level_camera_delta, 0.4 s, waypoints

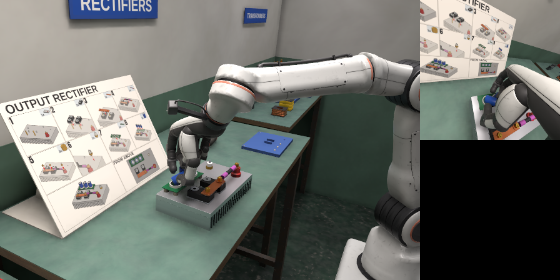R -56 399 767, -16 98 -7, -40 0 92, 21, tips 24 37 155, 24 96 157, 9 62 105, -14 57 94, -31 55 85. Base. Camera 476, 2 36 93, 100 -6 0

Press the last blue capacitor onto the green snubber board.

R499512501500500500501t500500501i500500500m500500500r500500500l501500499 B500500500
